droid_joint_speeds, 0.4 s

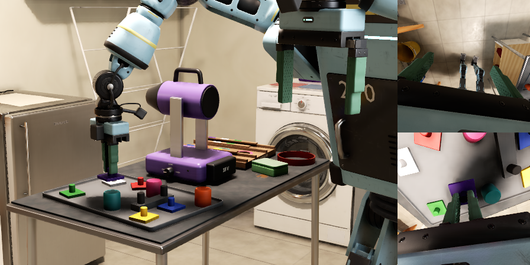R joints -37 140 -13 88 -21 33 157, 421 -545 86, 0 2 -100, -2 100 2, 15. L joints 109 33 -67 83 -90 115 -130, 526 215 360, 0 0 -100, 0 -100 0, 110. Torso joints 483. Base. Camera 1165 781 483, -60 -78 -20, -79 61 0

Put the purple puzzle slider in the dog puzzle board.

[0.51, -0.08, -0.34, 0.76, -0.22, -0.12, -0.12, 0.92, 0.00, 0.00, 0.00, 0.00, 0.00, 0.00, 0.00, 0.00, 0.000, 0.000, 0.000, 0.000]
